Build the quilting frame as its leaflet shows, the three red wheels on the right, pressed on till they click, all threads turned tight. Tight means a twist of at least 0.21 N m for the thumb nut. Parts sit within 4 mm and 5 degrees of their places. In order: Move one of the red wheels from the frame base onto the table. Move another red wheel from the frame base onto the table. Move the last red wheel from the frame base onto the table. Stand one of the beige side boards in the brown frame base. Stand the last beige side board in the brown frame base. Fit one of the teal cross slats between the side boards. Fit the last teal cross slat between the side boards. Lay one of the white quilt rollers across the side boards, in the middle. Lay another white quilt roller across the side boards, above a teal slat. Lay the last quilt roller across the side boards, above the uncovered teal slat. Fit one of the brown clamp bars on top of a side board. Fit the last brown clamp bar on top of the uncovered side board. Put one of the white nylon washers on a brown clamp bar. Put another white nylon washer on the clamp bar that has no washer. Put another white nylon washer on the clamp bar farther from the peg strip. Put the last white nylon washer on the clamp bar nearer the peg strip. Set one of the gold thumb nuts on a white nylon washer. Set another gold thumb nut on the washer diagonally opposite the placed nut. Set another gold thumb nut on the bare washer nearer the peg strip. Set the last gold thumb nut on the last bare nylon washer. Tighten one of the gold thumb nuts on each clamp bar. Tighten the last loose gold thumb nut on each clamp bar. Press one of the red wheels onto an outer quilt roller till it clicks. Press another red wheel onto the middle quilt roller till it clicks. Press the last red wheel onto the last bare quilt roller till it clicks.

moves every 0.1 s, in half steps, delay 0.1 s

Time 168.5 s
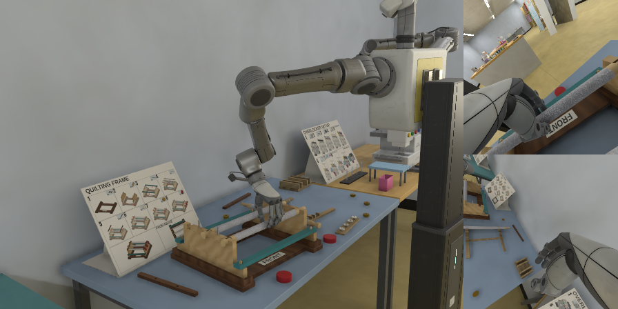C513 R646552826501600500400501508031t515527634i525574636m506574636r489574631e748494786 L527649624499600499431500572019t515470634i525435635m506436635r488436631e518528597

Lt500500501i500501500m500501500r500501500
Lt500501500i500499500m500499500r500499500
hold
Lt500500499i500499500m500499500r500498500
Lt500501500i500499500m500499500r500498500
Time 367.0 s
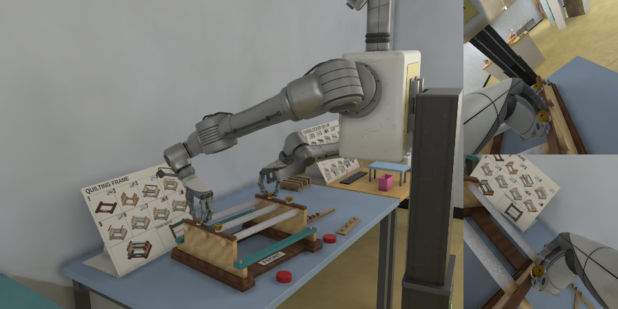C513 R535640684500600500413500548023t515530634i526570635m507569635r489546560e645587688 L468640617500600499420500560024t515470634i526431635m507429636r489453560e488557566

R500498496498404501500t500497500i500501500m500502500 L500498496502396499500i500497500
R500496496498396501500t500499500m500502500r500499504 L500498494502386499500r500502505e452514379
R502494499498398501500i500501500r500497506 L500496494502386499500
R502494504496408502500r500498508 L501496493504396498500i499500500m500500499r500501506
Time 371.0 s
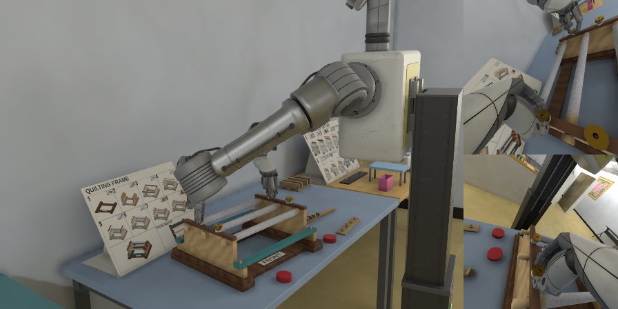C513 R535640684501600501526501403020t515531634i526567635m507568636r489544564e603552709 L468640617499600499494499400020t516468634i526431635m507433635r489456565e479569508

R501498502501588502500t500509498 L501496497499596498500t500490498r500499497
R501498502501592502500t500509498r500501498 L504496498501600497500t500490497
R501498502501592502500t500509498e570476508 L504496500500602496500t500490497r500499498
R501500502501594502500t500509498r500501499 L504496500499604498500t500490497
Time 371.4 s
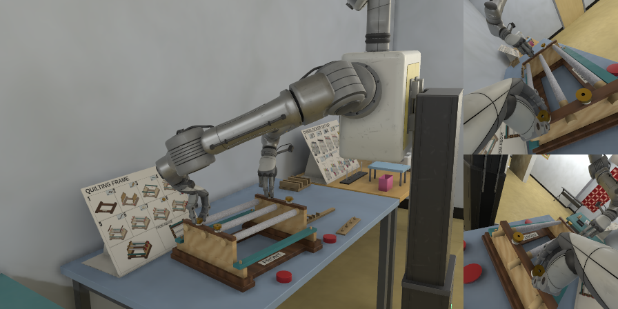C513 R535640684502600501464501407020t515532634i526567635m507568636r489545561e618549711 L467640617499600500433499426020t515468634i526431635m507433635r489455561e474560522

R501500502501592502500t500509498e569506495 L504496498497604499500t500490497
R501498497500588504500t500509497e585562475 L504496498497600499500t500490497r499499500
R501500497502590504500t500510497e591606453 L504496498498600501500t500490498
R501500497502596504500t500511497i499496499 L504496498498608501500t500490498
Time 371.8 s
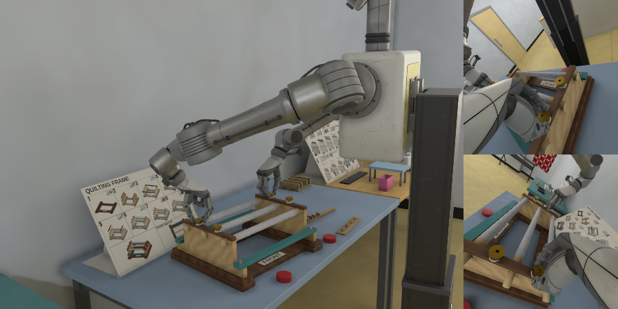C513 R535640684503600500415502448020t515531634i526566635m507568635r489546560e632551710 L467640617500600501401500490020t515468634i526431635m507434635r489454560e479559546

R501498497503602503500t500511497i500497499 L503496497498602501500t500490498
R499498498503606503500t500511497 L503496497498584501500t500491497
R499498498503598503500t500511497 L501496497497556503500t500490497
R501498497503578503500t501511497 L500496496499526503500t500491497
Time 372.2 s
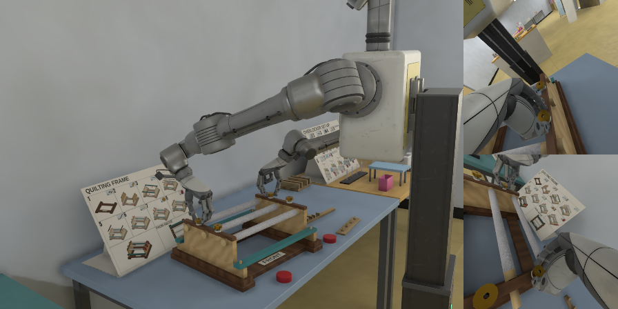C513 R535640684501600498400502507020t515531634i526566635m507567635r489546560e646577696 L468640617501600501414500550020t516468634i526431635m507433635r488453560e488557565

R501498497504552500500t501511497 L501496497499508503500t500491498
Rt501511497 Lt500491498
R501498497502506499500t501511497 Lt500491498
Rt501511497 Lt499491498
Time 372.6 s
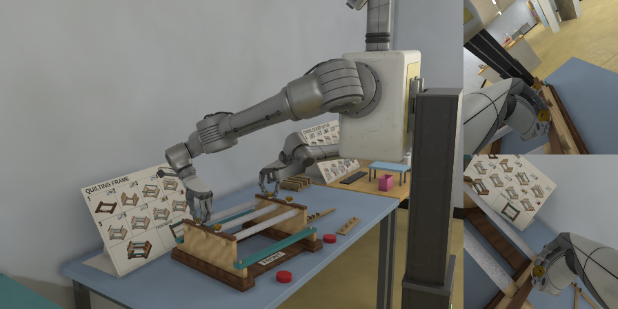C513 R535640684500600499415500553020t515531634i526566635m507567635r489546560e645591685 L467640617500600500424500565020t516468634i526431635m507433635r488453560e489557567

Rt501511497 L503496497500500500500t499491498
R501498497t500505499i499499500m500496499 Lt500496499i499503499m500503499
Rt500499500i500499500m500499500 Lt500500499i500499500m500500501
Ri500501500m500501500 L501498497t500501500m500499500
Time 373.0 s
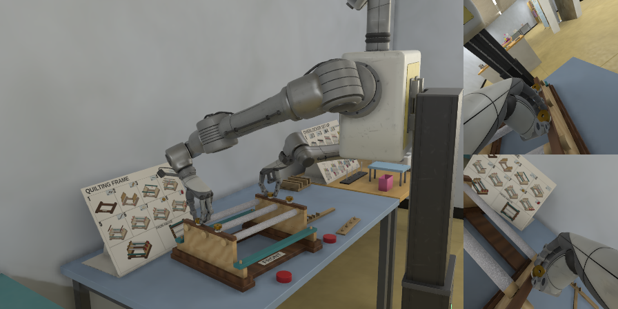C513 R535640684500600499415500553021t515530634i526566635m507568636r489546560e645591685 L468640617500600500424500565021t515468634i526430635m507433635r488453560e489557567

R501500497500498500500 L501498497500498500500
R501500497500486500500t500499500i500501500m500501500 L503498497500484500500t500501500i500499500m500499499
R502498499500464500500i500502500m500501500 L502498495500460500500t500501500m500499500e491498489
R502498499500438500500t499496500i500504500m500504500 L502498495500432500500t500503500i500497500m500497500
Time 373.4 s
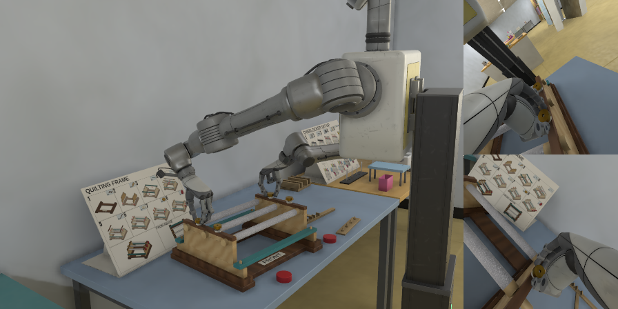C513 R535640684500600499412500547024t515529634i526568635m507569636r489546560e645590686 L468640617500600500419500559024t515470634i526428636m507431635r488453560e489557567

R500498496500414500500m500503500 L500498496500408500500m500496500r500501501
R498496496498400501500t500499500i500503500m500503500r500499502 L500498494502392499500m500496500r500502505e450512395
R499494498498396501500t500501500i500503500m500502499r500499505 L500496494502386499500m500497500r501503507
R503492501498402501500r500499506 L501496493502388499500r501502507
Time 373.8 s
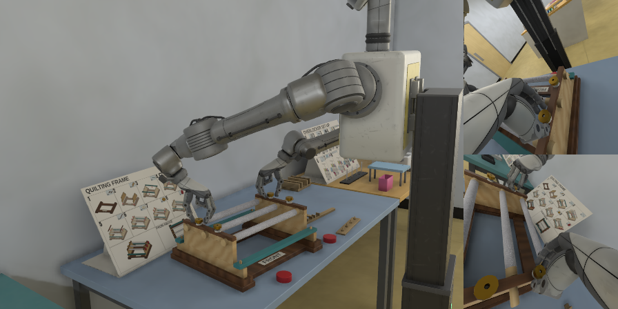C513 R535641684501600501401501486030t515526634i526572635m507573636r489546561e644571700 L467640617499600499400499496030t515472634i526426636m507427635r489455563e481558553

R503492503498408501500r500499506 L501496493504396498500r500501506e473510377
R502494504498412501500r500499505e417432530 L502498495504400498500r500500504
R500494500497414499500r500499504 L502498495502402499500
R500494494495412498500r500499503 L503500497503404501500
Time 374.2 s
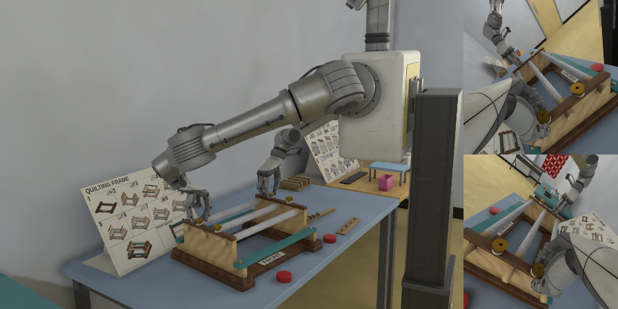C513 R535641685500600502430501428031t515527634i526574635m507574635r489544569e629548711 L467640617499600498430498429030t515472634i526426636m507426635r489456571e475559527

R500492494497412499500 L505500496504406500500e513536417
R500494494497412499500 L507498497504406500500e542588424
R498494494499410498500 L507498495504402500500e566618440
R498496494499402498500 L505500496503394501500e582626468
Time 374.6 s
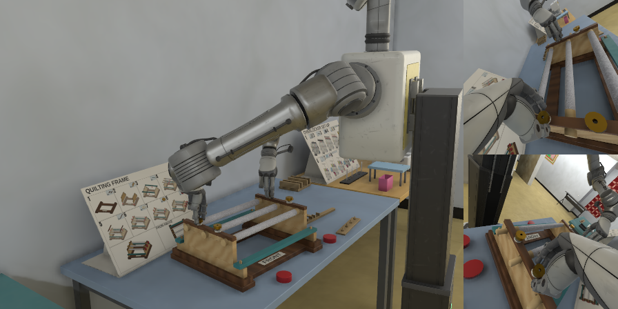C513 R535641684499600501478500403031t515527634i526574635m507574635r489543571e616551711 L467640617500600498481498402031t515472634i526425636m507426635r489456571e477566510

R500498496501398497500 L502500499503386503500
R501498497501396497500 L502500499502384504500
R501496497501394497500e408504476 L502498499502392504500
R501498497503394497500 L504500498500410504500
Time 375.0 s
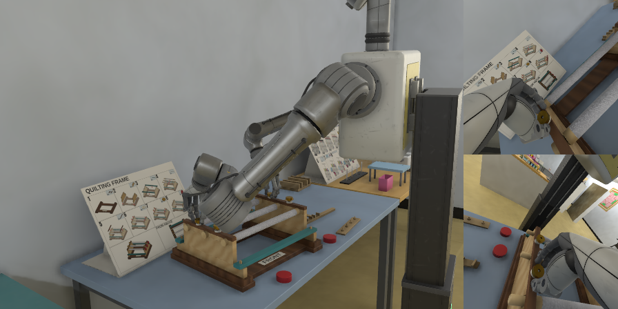C513 R535640684499600499555500417031t515527634i526574635m507574635r489543571e599554707 L467640617502600500564499423031t515472634i526425636m507426635r489456571e495591508

R499498498504402498500 L504500498499436503500
R500498496502420499500 L503498497499468503500
R500496496501442497500
R501496497503470497500
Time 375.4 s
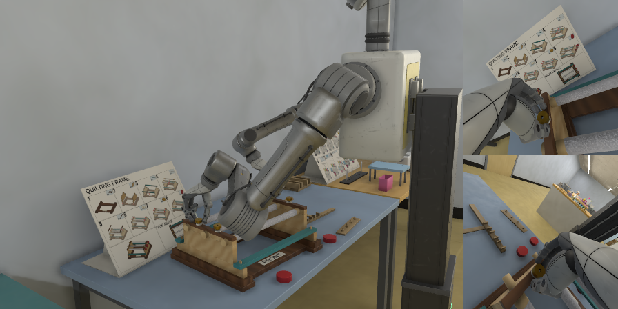C513 R535640684499600499594501466031t515527634i526574635m507574635r489543571e587554704 L467640617501600501588500453031t515472634i526425636m507426635r489456571e505600517

hold
hold
hold
Rt500502500i500499500m499498500 Lt500499500i500504499m500502500
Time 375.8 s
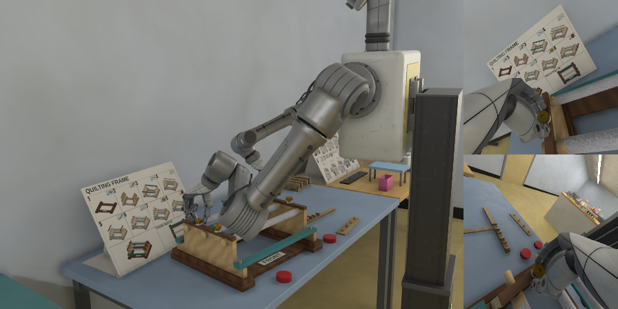C513 R535640684500600500596500474031t515527634i526574635m507574635r489543571e585554703 L468640617500600500588500453031t515472634i526425636m507426635r489456571e505601517

Rt501504500i500496500m499496500 Lt501496500i500506499m500505500
R501498497501502502500 Li500505500
Rt501504500i499496500m500496500 L501500497500502500500i500503500m500505500
R501498497500502500500i499496500m500496500 Lt500502500i500504500m500505500
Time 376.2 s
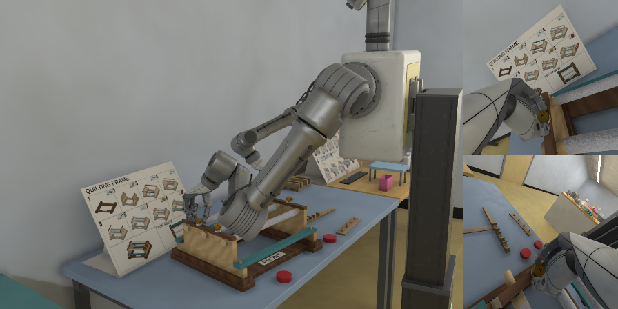C513 R535640684500600501596500473024t515530634i526570635m506570635r489543571e585554703 L468640617500600500588500453023t515470634i526431635m507430635r489456571e505601517

Rt500499500i500499500m500496500 L502500499500502500500t500501500i499500500m499500500
R501498497500504500500t500502500m500500499 L501500497500504500500t500495499i499501500m500501499
R501498497500508500500t500507498i500498499m500499499r500501498 L501498497500508500500t501491498i499503499m500503498r500500497e487490495
R502498499500526500500t501512497i499496499m500497498r500500497 L501498497500528500500t501489498i499505499m500505498e474480480
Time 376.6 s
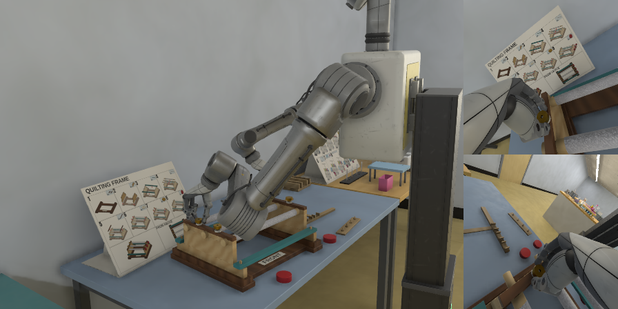C513 R535640684500600500596500471023t515530634i526569635m506569635r489543571e586554703 L468640617500600500587500450022t515469634i525431635m507431635r489456571e505600517

R502498499500548500500t501511497m500496499r500500497 L501498497500552500500t500491498i499506498r500500497
R503498497500574500500t501510498i499495499m500495499r500500497e528500510 L501498497500580500500t500490498m500505499r500500497
R503498497500592500500t500510498r500500497 L502498499502602499500t500490498r500500497
R502498499500602500500t501510498r500500497 L501498497502612499500t500490498r500500497
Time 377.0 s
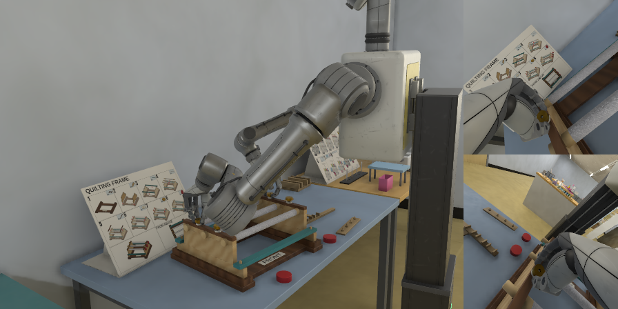C513 R535640684500600501576500435021t515532634i526568635m507568635r489544567e589554704 L468640617499600499557499418020t515469634i525432635m507433635r489456566e498594510

R502498499499604503500t501511497r500501497 L501498497501612497500t500489497r500499497
R502498499499598503500t501511497r500501497e575494519 L501498497501606497500t500490497r500499497
R503498501499592503500t501511497r500501497 L498498496501600497500t500490497r500499497
R502498499498590501500t501511497r500501497 L498498496501596497500t500490497r500499498
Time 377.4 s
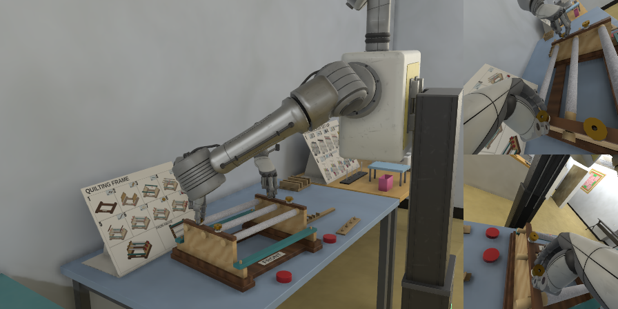C513 R535640684501600501516501401020t516532634i526569635m507568635r489545563e604553709 L468640617498600499483499401020t515469634i525432635m507433635r489455562e480571508

R502498499498592501500t500510497 L499496498500600496500t500490498
R502498499501594502500t500510497r500501499e576478510 L503496501500604496500t500490498r500498499
R503498501503598501500t500510497r500501499 L503496501500608496500t500490498
R502498499501598502500t500510497 L503496501499608498500t500490498
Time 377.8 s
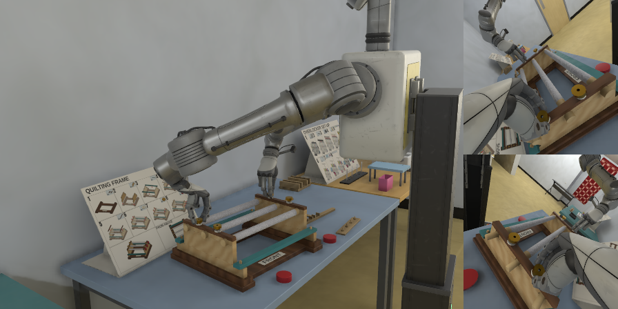C513 R535640684502600501451502413020t516533634i526569635m507568635r489546561e619550711 L467640617499600500422499437020t515468634i525432635m507433635r489453561e475561524

R501500497500594504500t500509498e582536483 L503496501499604498500t500490498
R500498496500592504500t500509498e594590461 L503496501500602500500t500490498
R502498495502596504500t500509498 L504496500498606501500t500491498
R500500496503602503500t500510497e569638421 L504498500498608501500t500491498
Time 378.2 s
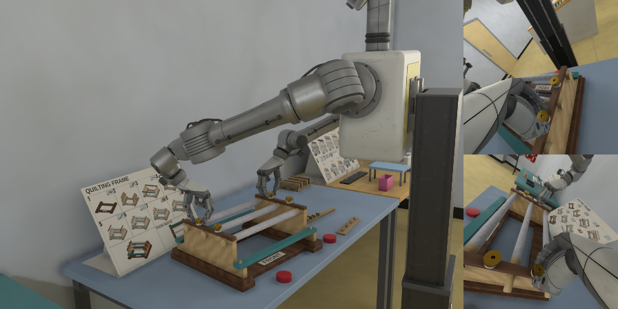C513 R535640684502600499407502462020t516532634i526569635m507568635r489546560e636555708 L467640617500600502400500506020t516468634i525432635m507432635r489453560e480559548

R500498496503604503500t500510497 L504498498498594501500t500491498m499505498
R501498497503602503500t500510498 L501496497498572501500t500491498
R499498498503588503500t500510498 L501498497497542503500t500491497
R498498496503568501500t500510498 Lt500491497
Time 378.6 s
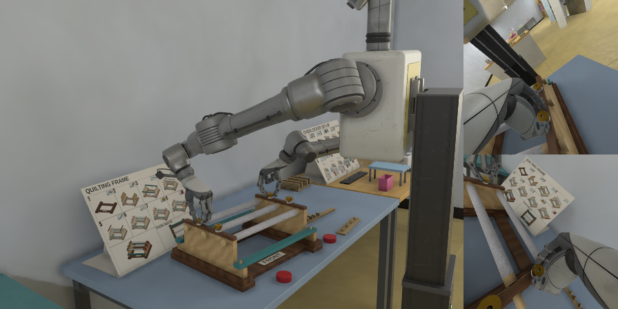C513 R535640684501600498406501533020t516532634i526568635m507568635r489546560e646582692 L467640617501600501422500562020t516468634i525431635m506432636r489453560e488557565

R499498498504538500500t500510497 Lt499493498
Rt500511497 L503496497500500500500t499495498i500505499m501503498
R500498500502502499500t500511497 L504496498t499494498m501504498
Rt500511497 Lt499492498
